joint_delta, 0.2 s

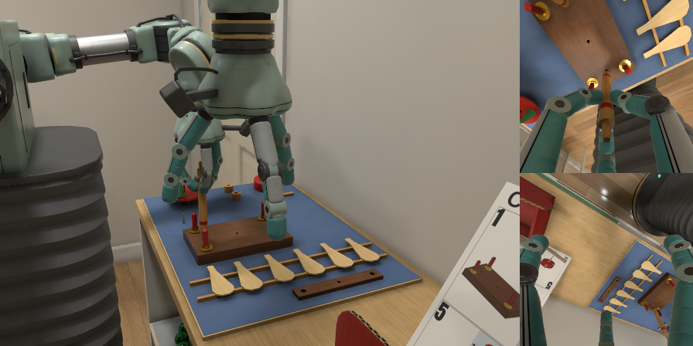R joints -5 124 7 122 -85 87 96, 336 -400 270, 0 0 -100, 0 100 0, 142, tips 0 -82 147, 71 41 147, -71 41 147. L joints 96 9 -94 110 -118 103 -22, 387 -34 148, 0 0 -100, 0 -100 0, 10, tips 0 13 145, 11 -6 146, -11 -6 145. Torso joints 365. Base. Camera 179 -814 447, 37 87 -32, 92 -39 0

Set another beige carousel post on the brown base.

L492499494500492494504490t500483490i478512484m522512484 B500500500
